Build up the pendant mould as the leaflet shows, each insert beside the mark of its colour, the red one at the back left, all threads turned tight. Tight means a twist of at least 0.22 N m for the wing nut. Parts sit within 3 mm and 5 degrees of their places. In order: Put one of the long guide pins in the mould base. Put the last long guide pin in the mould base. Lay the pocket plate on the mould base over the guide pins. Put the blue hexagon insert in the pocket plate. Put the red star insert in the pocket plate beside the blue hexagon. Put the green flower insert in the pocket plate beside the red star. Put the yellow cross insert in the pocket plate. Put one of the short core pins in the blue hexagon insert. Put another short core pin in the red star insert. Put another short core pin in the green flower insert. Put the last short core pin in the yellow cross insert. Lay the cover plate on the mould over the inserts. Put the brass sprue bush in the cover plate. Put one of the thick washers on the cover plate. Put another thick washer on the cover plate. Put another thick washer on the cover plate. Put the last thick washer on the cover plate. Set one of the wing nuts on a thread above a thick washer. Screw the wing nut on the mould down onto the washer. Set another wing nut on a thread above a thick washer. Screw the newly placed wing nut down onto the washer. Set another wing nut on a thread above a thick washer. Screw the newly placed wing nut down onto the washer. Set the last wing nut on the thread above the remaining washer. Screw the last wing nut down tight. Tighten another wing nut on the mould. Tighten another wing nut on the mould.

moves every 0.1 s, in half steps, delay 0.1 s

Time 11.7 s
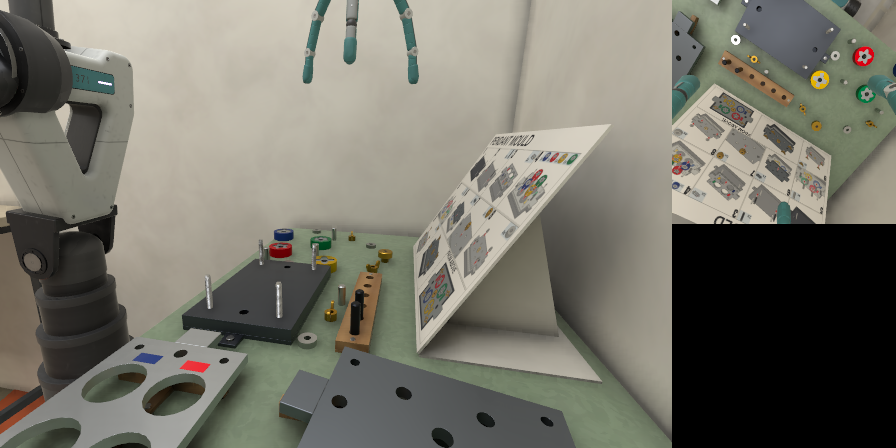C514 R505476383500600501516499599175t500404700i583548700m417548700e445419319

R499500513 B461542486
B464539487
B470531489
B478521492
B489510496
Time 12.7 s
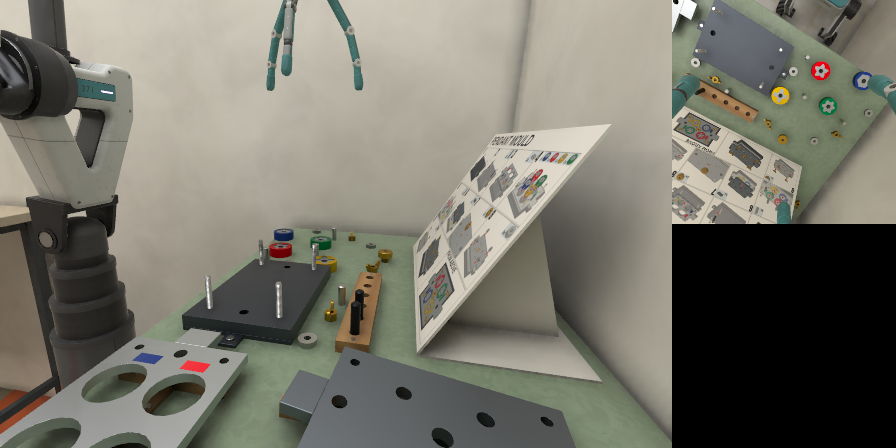C514 R487476402500600501521500598175t500404700i583548700m417548700e426419336

hold
hold
hold
hold
hold
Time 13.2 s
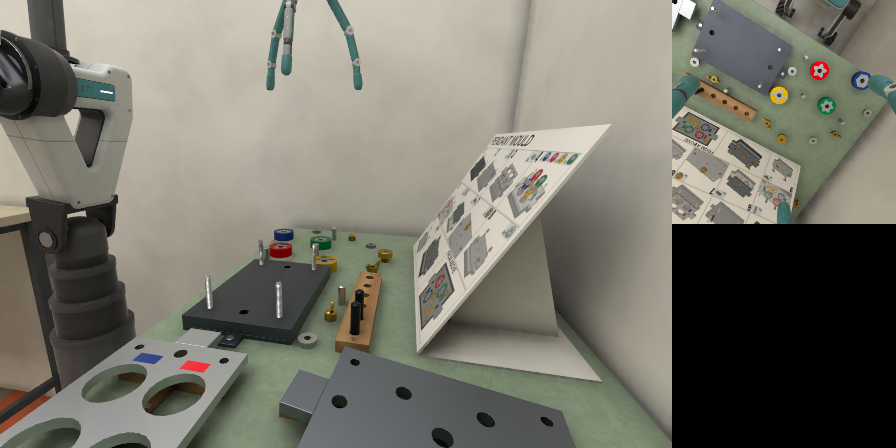C514 R487475403500600500521500598175t500404700i583548700m417548700e426419337

R505520484500506500500t500504500i497498500m503498500
R513542463500514500500t500509500i492495500m508495500
R522564441500520500500t500512500i490494500m510494500
R529576429500524500500t500511500i490495500m510495500e497536451
R530582424500526500500t500511500i490495500m510495500e496536453
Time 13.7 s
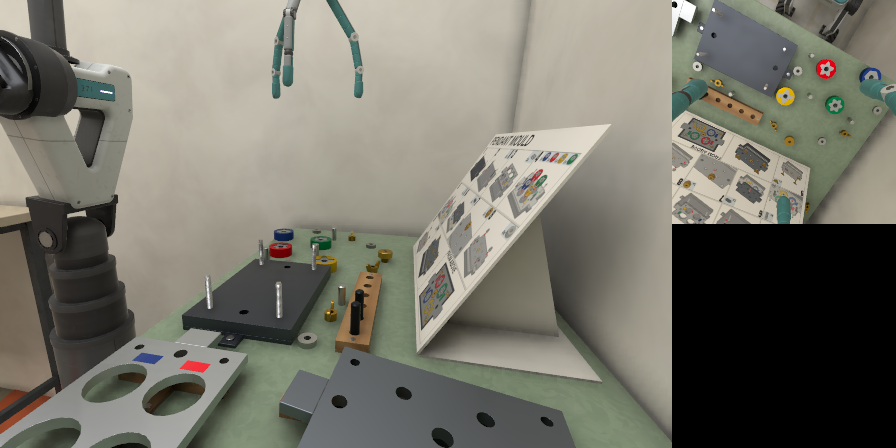C514 R490483396500600500528500596156t500416700i573542700m427542700e426424330

R531584423498528499500t500511500i491495500m509495500
R531586423498528499500t500511500i491494500m509494500
R532584421498528499500t500511500i491494500m509494500
R530584420498528499500t500511500i490494500m510494500
R530584420499528497500t500511500i490495500m510495500e495540462
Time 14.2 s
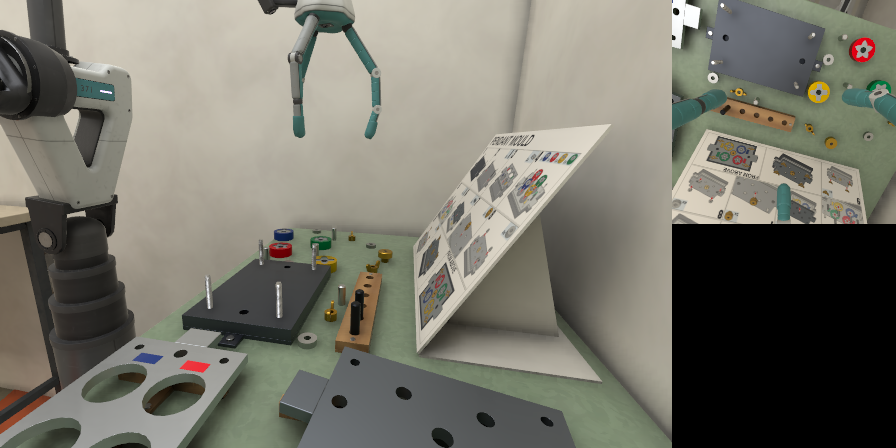C514 R497500379500600500547500588119t500434700i558533700m442533700e426432321

R529586422500528500500t500511500i490495500m510495500
R531584423500528500500t500511500i490494500m510494500
R532584421498528499500t500511500i490494500m510494500
R531584423499528497500t500512500i490494500m510494500
R528590428499526497500t500512500i490494500m510494500e503546476
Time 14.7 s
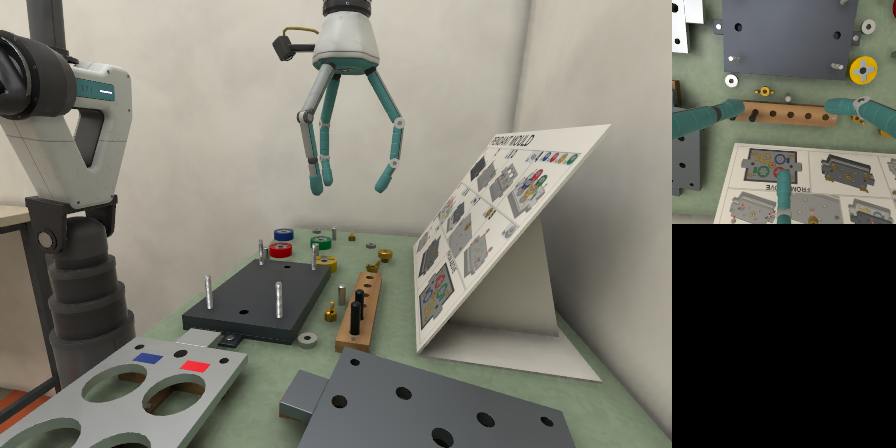C514 R505518362500600500565500576082t500453700i541524700m459524700e425441314

R525592436498524499500t500512500i490494500m510494500e504546482
R518590455498516499500t500512500i489494500m511494500e507540488
R511582474498510499500t500513500i489494500m511494500
R504554490t500506500i489494500m511494500
Rt500506500i495497500m505497500
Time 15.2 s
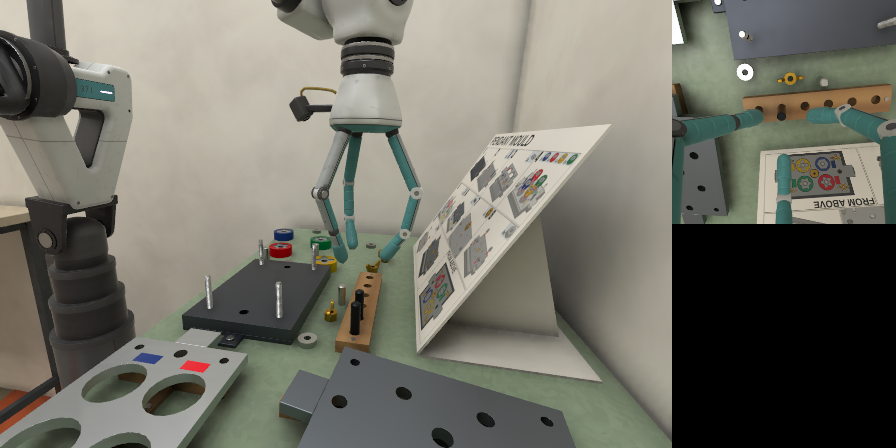C514 R509537350500600500574500567042t500474700i524514700m476514700e427449312

Rt500502499i499499499m501499499
Rt500513497i488493496m512493496
Rt500501500i498499500m502499500
R499500502t500508498i490494497m510494497
Rt500495502i505503502m496503502
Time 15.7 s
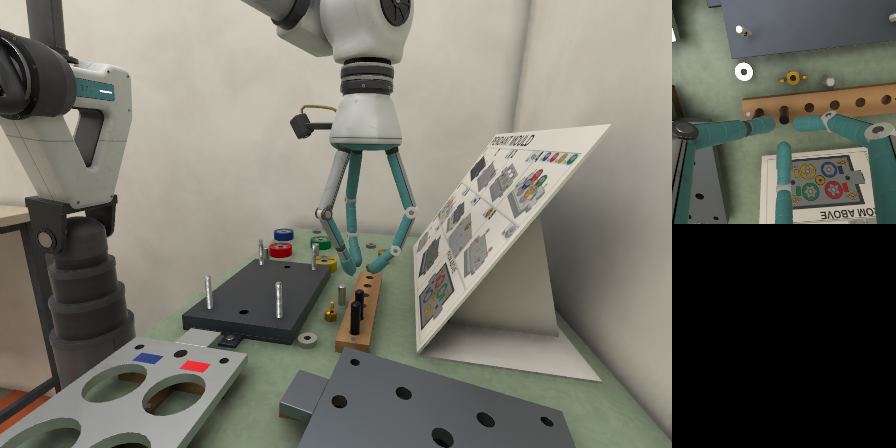C514 R509539350500600500575500567022t500482699i515509698m485509698e427450312

Rt500496501
R497500505
hold
Rm499500500
hold
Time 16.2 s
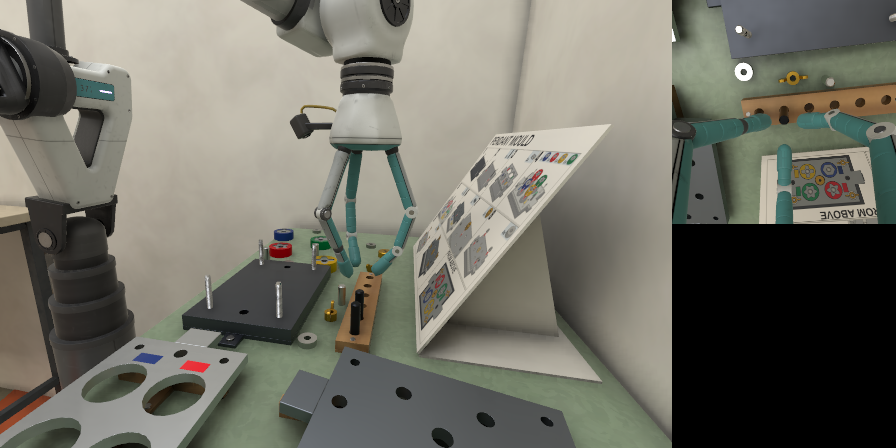C514 R509539350501600500575500567030t500479699i519511700m482511700e427450312

hold
R499520502500518500500
R499538502502534501500
R499554502502534501500
R499554502e509520501
R497540501500508500500
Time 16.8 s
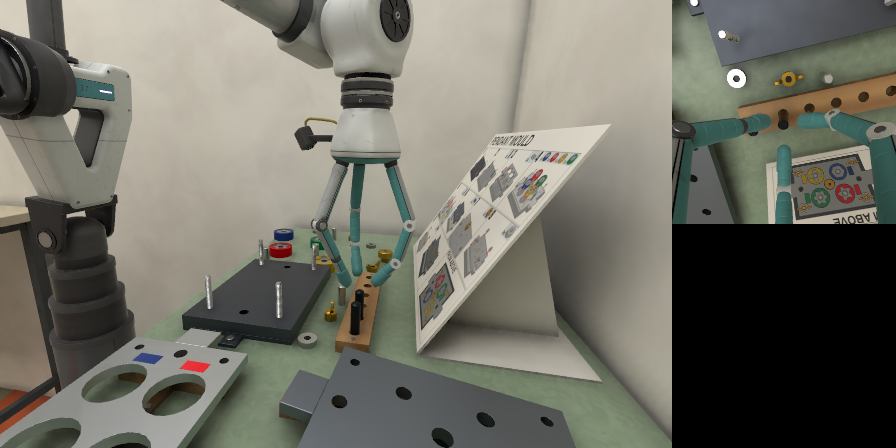C514 R509545350500600500584500554030t500479699i519511700m482511700e428453312

hold
hold
hold
hold
Rt500505500i495497500m505497500
Rt500510500i491495500m509495500
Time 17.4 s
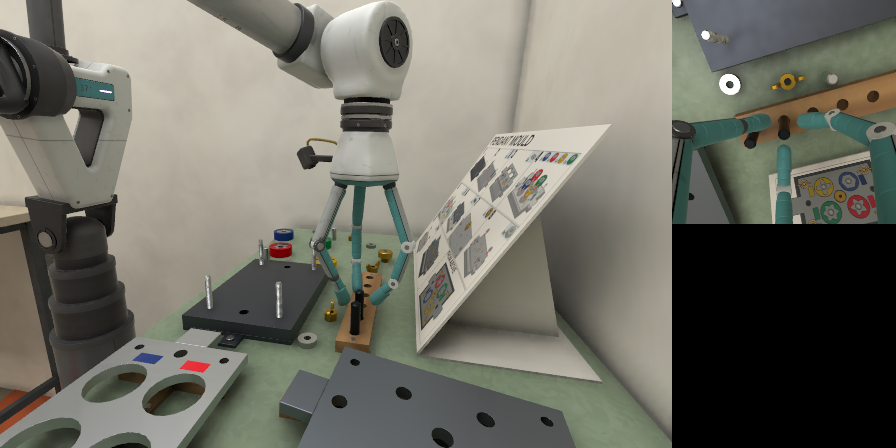C514 R509549350500600500585500553027t500480699i518510700m483510700e428453312

Rt500504499i494496498m506496498
Rt500501500i499499500m501499500
Rt500499500i500500501m499500500
Rt500507498i492496498m508496498
Rt500501500i498499500m501499500
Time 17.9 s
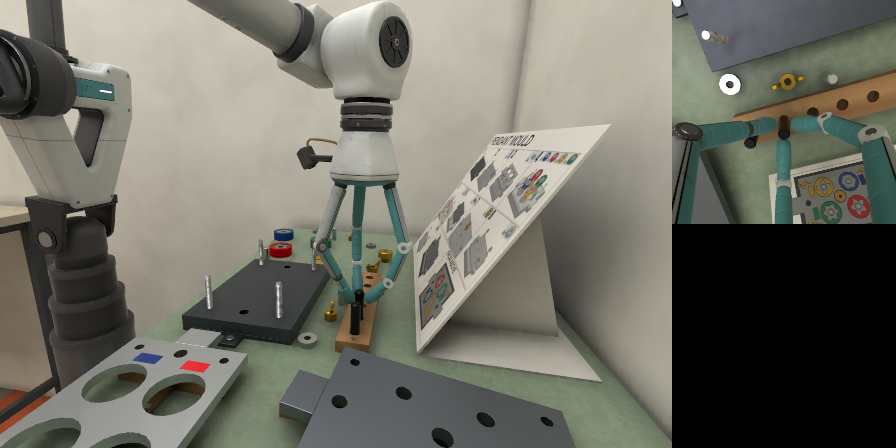C514 R509549350500600500585500553011t500487699i510506699m490506699e428453312

Rt500500501i498499499m501500500
Rt500506498i491495496m508496497
Rt500513495i483490493m516491493
R498488503t500514494i482489492m518490492
R498466503
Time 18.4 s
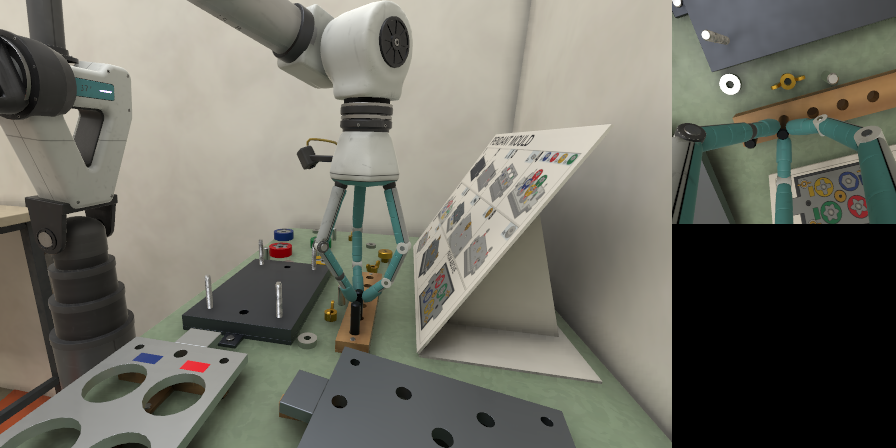C514 R509548350500600500585500553006t500489698i507504698m492505698e428453312

R492434502i483490492m518489492
R480404502t500512496
R451398503e456452480
R418410504e435452465
R387440504e418464450
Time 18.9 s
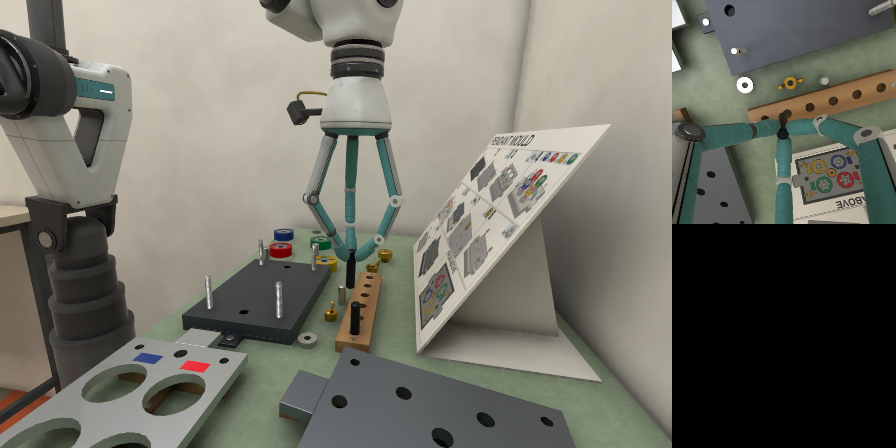C514 R503531350500600500585499553006t500489698i507504698m492505698e421445308

R368468501
R362494503
R365512502
R390528503e429518454
R427542505
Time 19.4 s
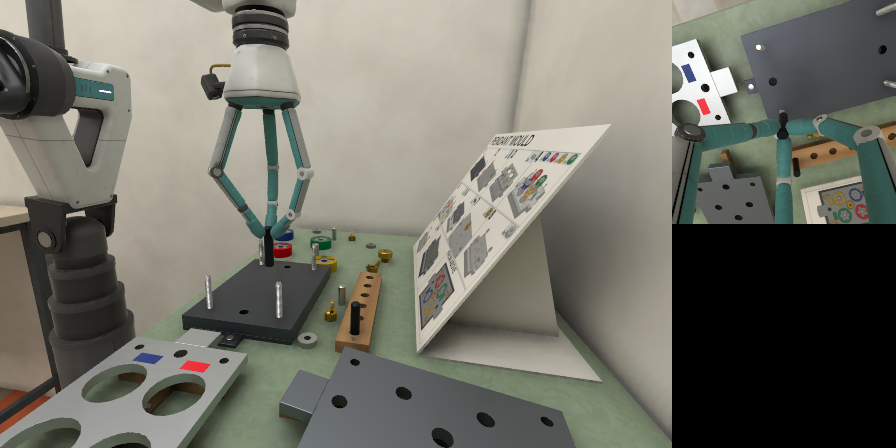C514 R475529350501600500585499553006t500489698i507504698m492505698e402444296

R462544505
hold
R496514502
hold
hold
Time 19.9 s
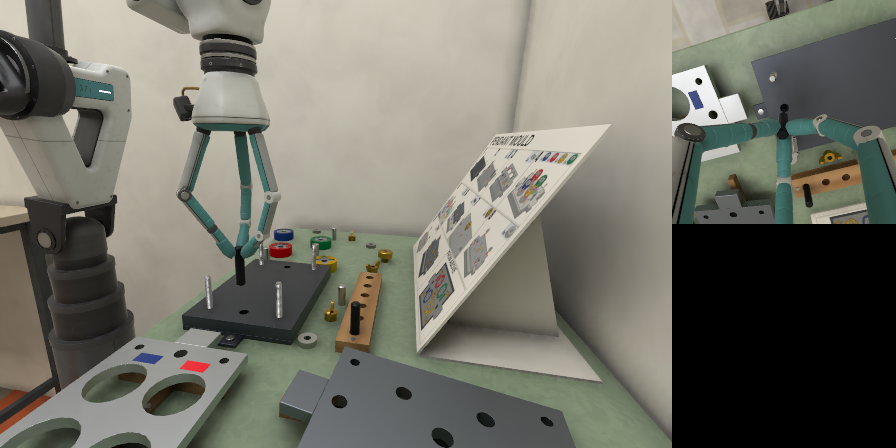C514 R471534350500600500585500553006t500489698i507504698m492505698e400446294

hold
R500520504498500499500
R499538506
R499552506
R500550504499500497500t500511496i482491492m517489492
R498542503
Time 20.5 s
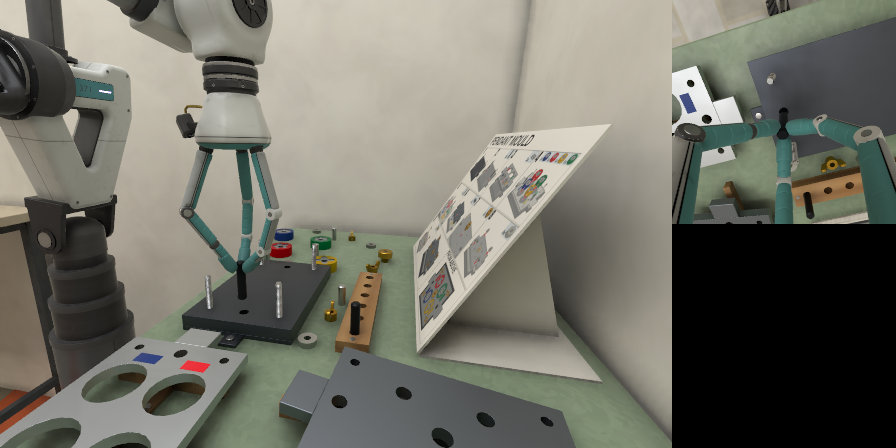C514 R471542351500600500585500553006t500489698i507504698m492505698e402449294

R499532502e501508498
Re499506497
hold
R498502503
hold
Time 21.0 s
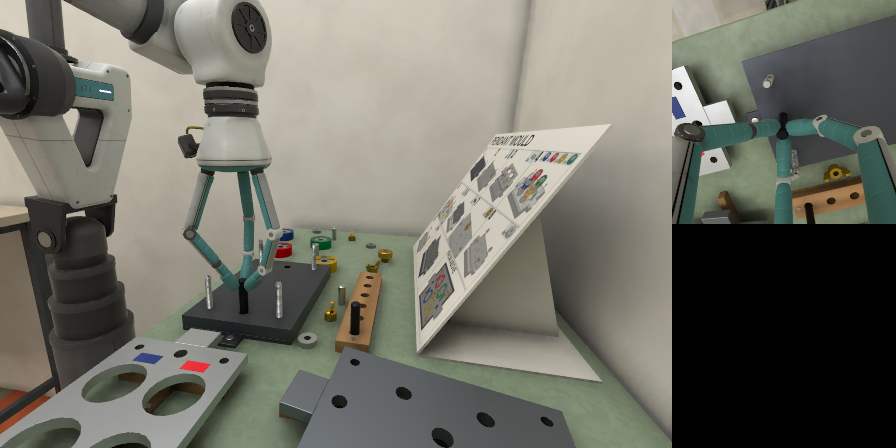C514 R471546351501600500585499553006t500489698i507504698m492505698e402451293

hold
hold
R498510503
R499520502
R499520502
R499512502
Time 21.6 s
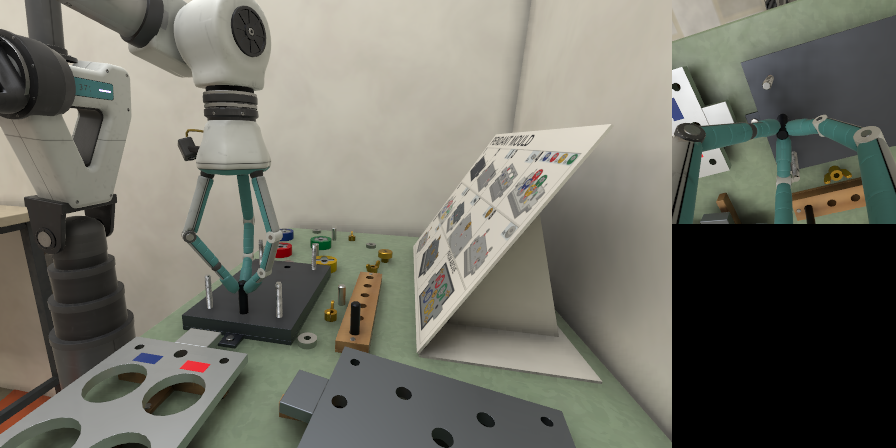C514 R471548351501600500585499553006t500489698i507504698m492505698e403452293

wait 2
Rt500508497i487493494m514492494
Rt500503499i495498498m505497498
Rt500499500i501500500m499500500
Rt500499500i501501500m499501500
Rt500498500i501501500m499501500
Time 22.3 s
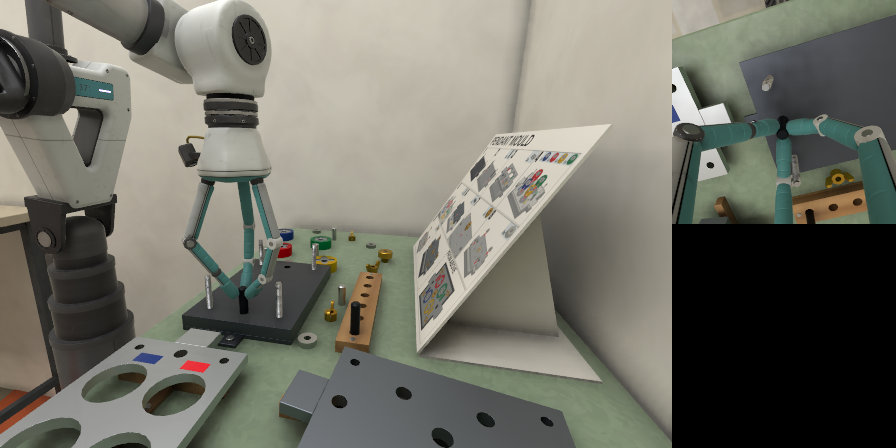C514 R471548351501600500585499553010t500487698i509505698m490506698e403452293

Rt500498500i502501500m498501500
Rt500494500i506504500m494503500
Rt500494501i508504501m493504501
hold
Rt500498501i504502501
R498498503m499501500
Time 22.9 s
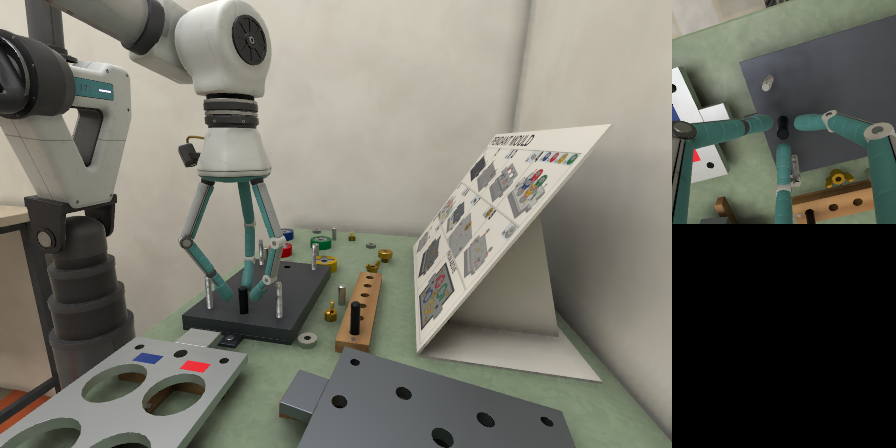C514 R471548351501600500585499553026t500480699i517510699m483510699e403452293

R499476502t500499500m499501500
R504452500t500499500
R532436494e504472512
R568436485e527468526
R603454477
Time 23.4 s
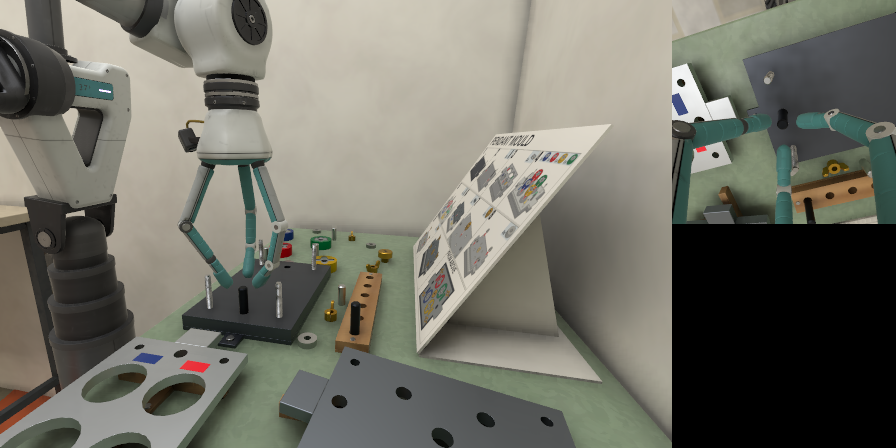C514 R474541350502600500585499553029t500479699i518510699m482511699e404448295

R625476471501500503500
R634492469
R631502470e583514553
R602516476e567518543
R569526483e545518530
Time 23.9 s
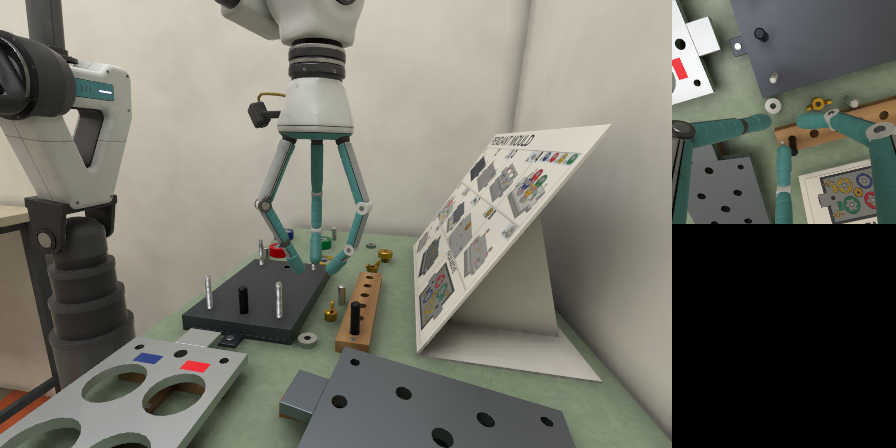C514 R500537344499600501585500553029t500479699i518510699m482511699e420448306

R533524492
hold
hold
hold
hold
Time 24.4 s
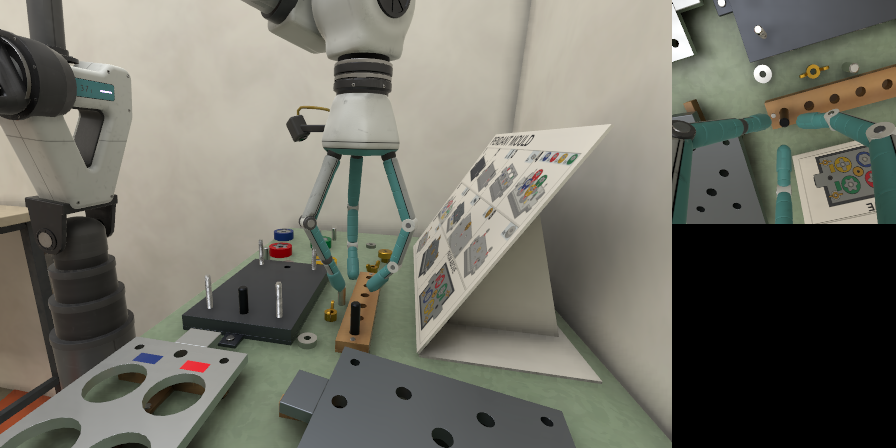C514 R507540342500600500585500553029t500479699i518510699m482511699e423450308

R501518503
R502536501
R501550503
R499550502
R499534502
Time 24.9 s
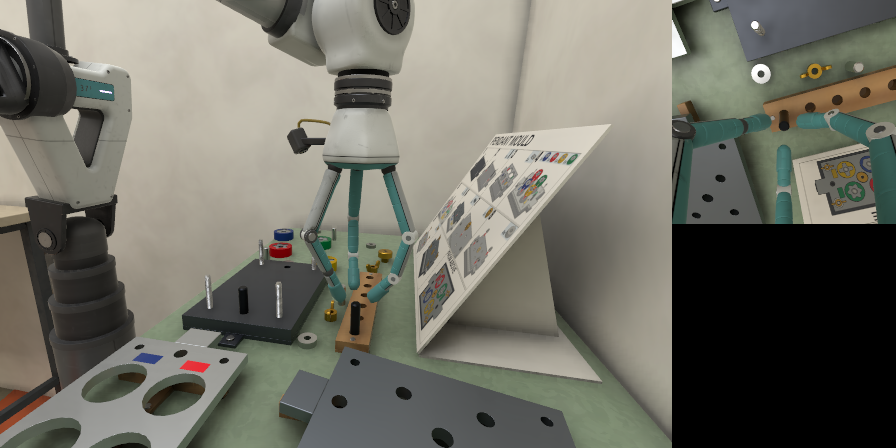C514 R507546342500600500585500553029t500479699i518510699m482511699e424453308

hold
hold
R498502503
hold
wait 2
Rt500502500i498499500m502499500
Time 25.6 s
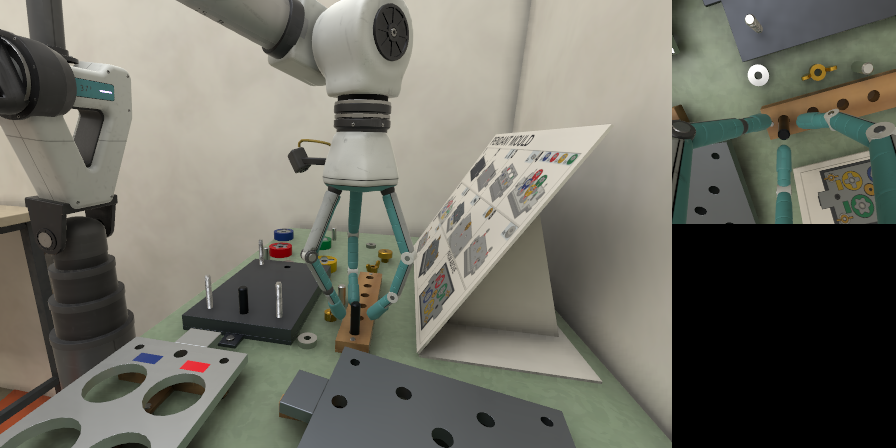C514 R507549342500600500585500553029t500479699i518510699m482511699e424455307

Rt500508500i493496500m507496500
Rt500501499i497499499m502499499
Rt500507498i491495497m509495497
Rt500504500i497498500m503498500
Rt500502501m501499501
Rt500501502i500500502m501500502
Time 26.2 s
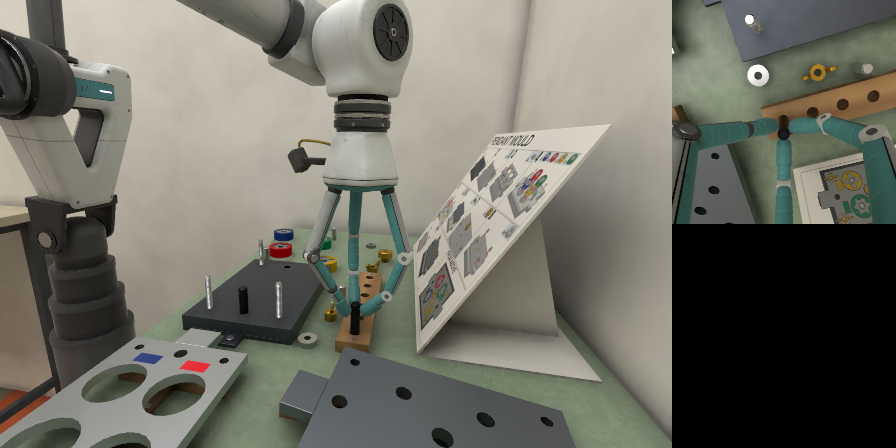C514 R507549342500600500585500553011t500487699i510506698m489506698e424454307

Rt500503499i495497499m505497499
Rt500511496i487492495m514492495
Rt500503499i497499499m502498499
Rt500507498i491495496m509495496
Rt500513496i483491493m517490493
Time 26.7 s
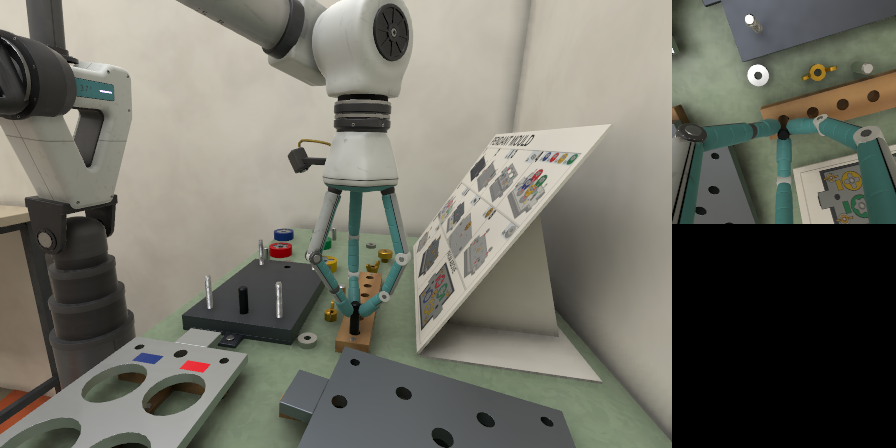C514 R507549342500600500585500553008t500489699i509505699m491505699e424455307

R497496501t500516494i480489491m520488491
R499472502i481489491
R495442509t500514495i483490492m518489492
R481420535t500513495m517489492e485456505
R463416569
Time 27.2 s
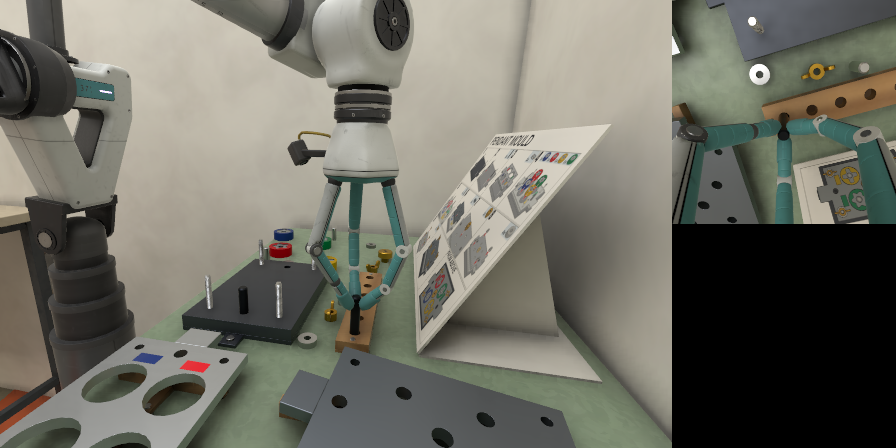C514 R507543342500600500585500553006t500490698i508505699m492505699e423451307

R442438603t500512496i484490493
R430468626t500513495i483490492m518489492
R423492638e508472521
R421500644e516470531
R421500644e520470536
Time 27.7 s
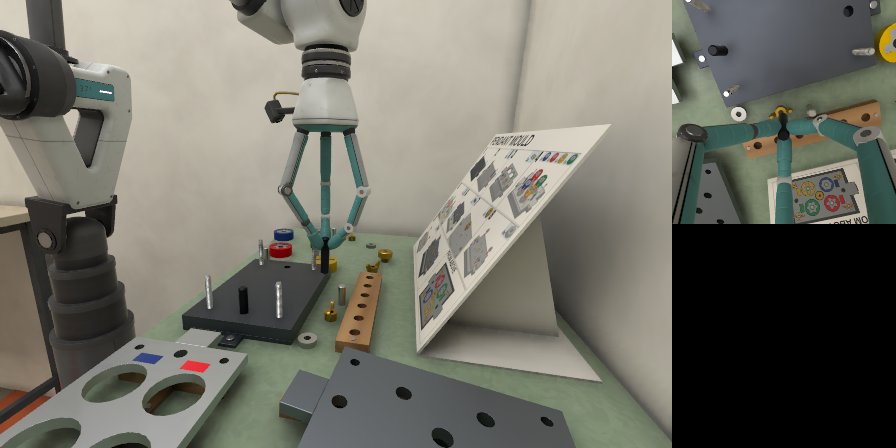C514 R494534365501600500585500553006t500490698i508505699m492505699e423442311

R423502638t500514495i482489491m519488491e526474542
R436506616
R451508587
R470508552
hold
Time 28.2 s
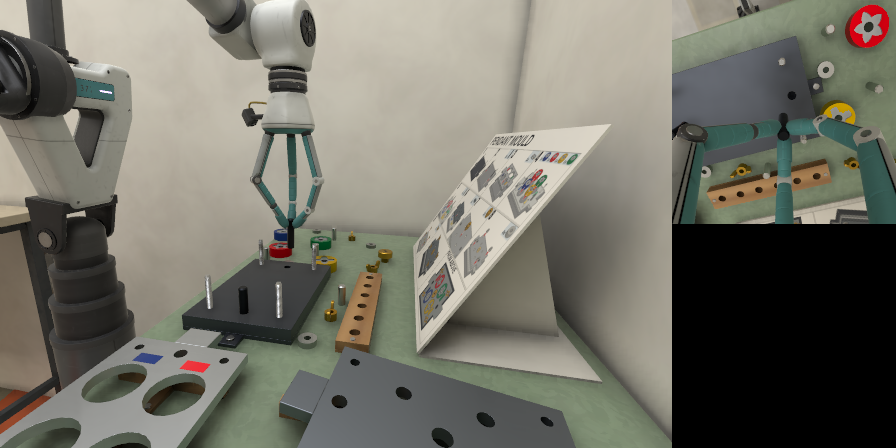C514 R481534390501600499585500553006t500490698i508505698m492505699e428438320

hold
hold
hold
R498520503501500498500
R498538503
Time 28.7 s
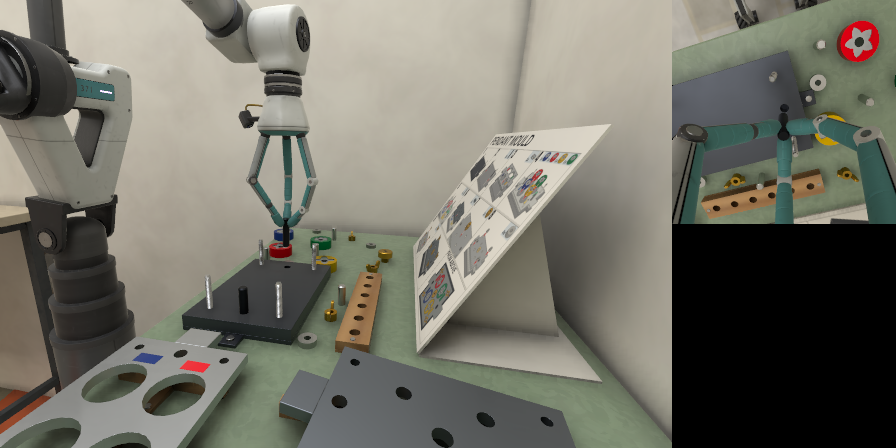C514 R480535391500600500585500553006t500490698i508505698m492505699e428438319

R498550503
R499550502499500497500
R498542503
R498532503e505512499
R498518503e503506499
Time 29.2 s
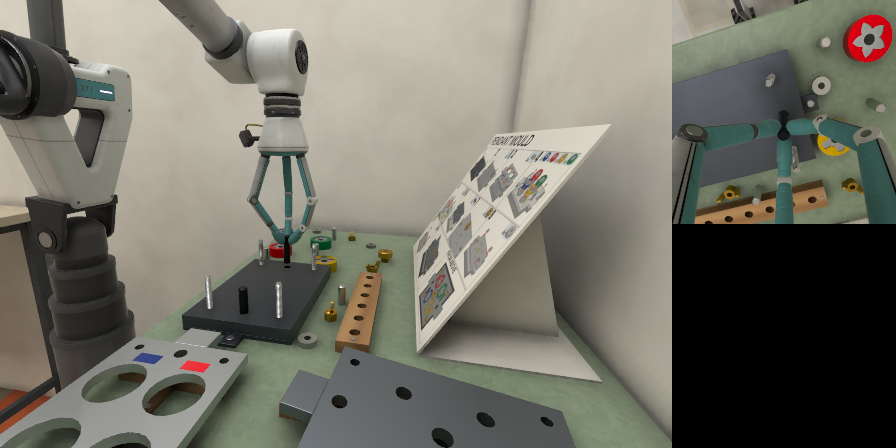C514 R480544392502600500585498553006t500490698i508505698m492505699e430443319

Re500500500
hold
hold
hold
R499512502i481490492m519487491
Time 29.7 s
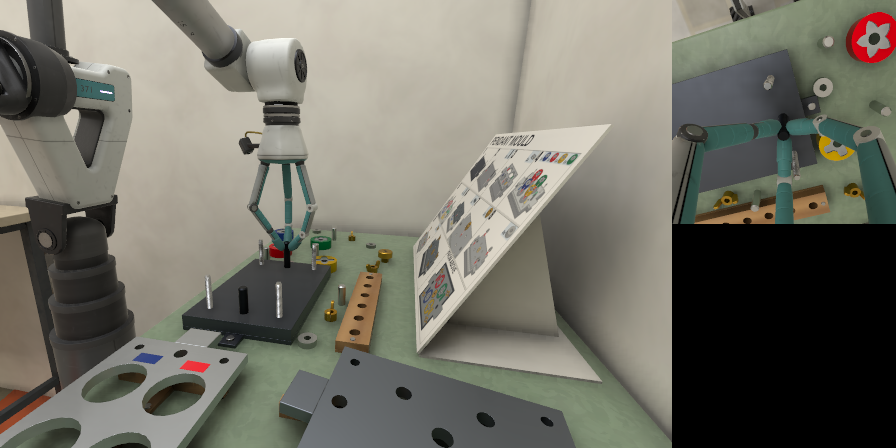C514 R480546392502600500585498553006t500490698i508505698m492505699e430442320

R499520502
R499520502
R499512502
Rt500513495i482490492m518488491
hold
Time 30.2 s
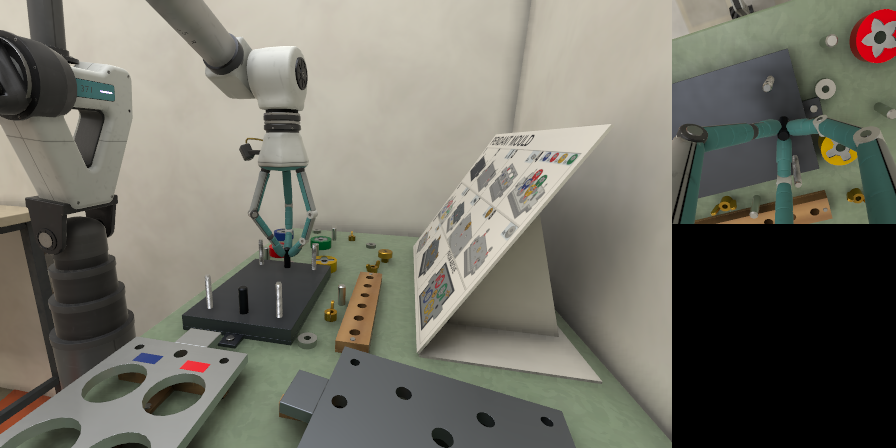C514 R480549392502600500585498553006t500490698i507505699m492505699e431444320

hold
Rt500506498i491495496m510494496
Rt500501500i500500501m500500501
Rt500499500i501501500m499500500
Rt500499500i501501500m499501500
Rt500498499i501501499m499501499
Rt500498500i502501500m498501500
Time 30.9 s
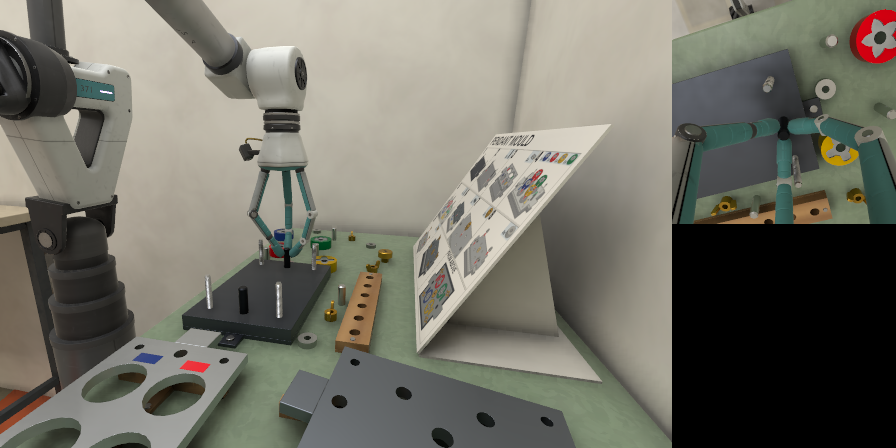C514 R480549392502600500585498553011t500488699i510506699m490507699e431444320

Rt500492500i508504500m493504500
Rt500493501
Rt500495501m495502500
Ri502501500m498501500
R498494503t500499500
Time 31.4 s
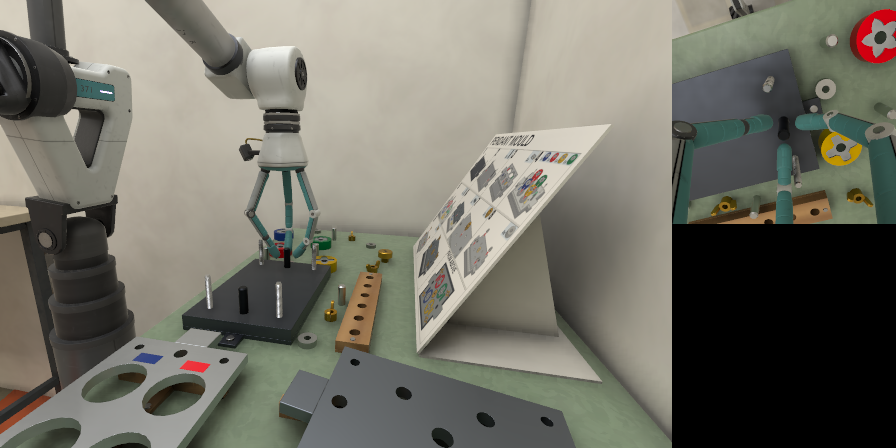C514 R480549392502600500585498553028t500480699i518510699m482510699e431444320

R498482503t500499500m499500500
R499470502
R499464502
R499470502
hold
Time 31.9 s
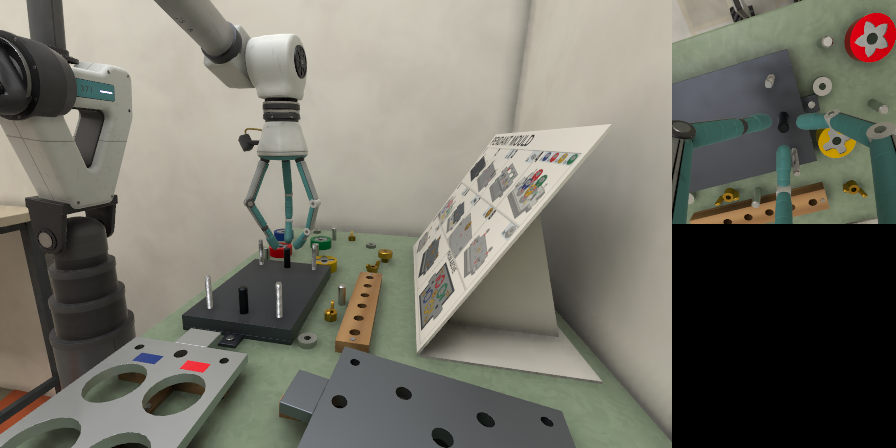C514 R480543392502600500585498553029t500479699i518511699m481510699e430442319

hold
hold
hold
R495482490500502500500t500494500i506503500m495503500
R489466472t500488500i511506500m490506500
R480468441500506500500t500485500i514508500m486508500e448488452
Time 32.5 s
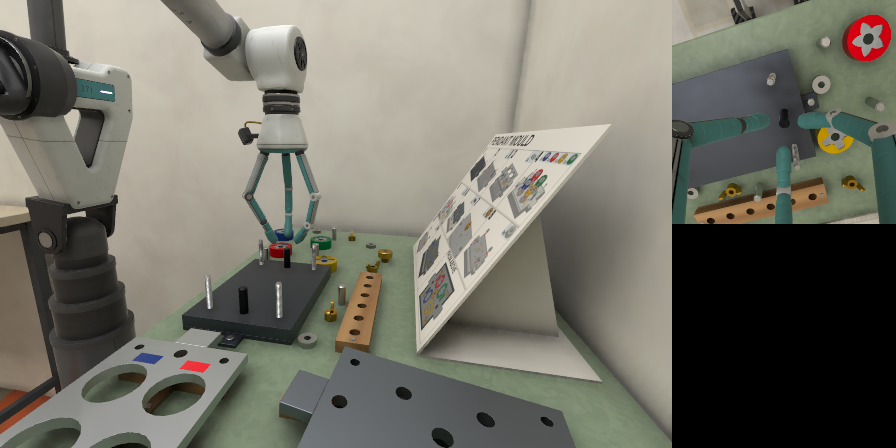C514 R479540390502600500585498552042t500472699i524514699m476513699e428440318

R472484412500508500500t500484500i515508500m485509500e434500436
R469496394499510502500t500484500i515508500m485509500e424510425
R466500390499510502500t500483500i515509500m485509500e421518426
R467500389499510502500t500483500i515509500m486508500e417522428
R466500390499510502500t500484500i514509500m486508500e412526430
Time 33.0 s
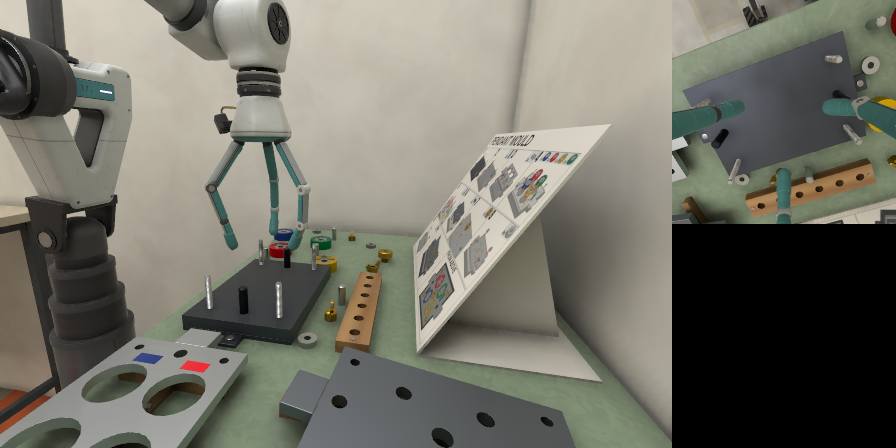C514 R473537368502600501589498546098t500444700i548528699m452528700e412442303

R466502390499510502500t500484500i514508500m485508500e414528438
R466502390499510502500t500484500i514508500m485509500e412532441
R466502390499510502500t500484500i515508500m485509500e411536446
R465500389497510501500t500484500i515509500m486508500e411540450
R466500390497510501500t500484500i515509500m486508500e412542456
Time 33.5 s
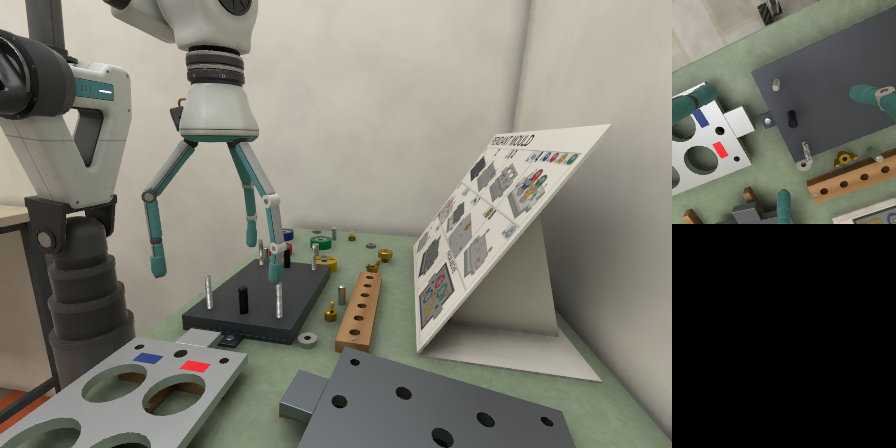C514 R467537344501600501592499540155t500416700i573542700m427542700e393449290

R466500390497510501500t500488500i511506500m489506500e411538462
R466502390499512502500e416552465
R467506393499510502500e423560469
R474522416499508502500
R482538442497506501500
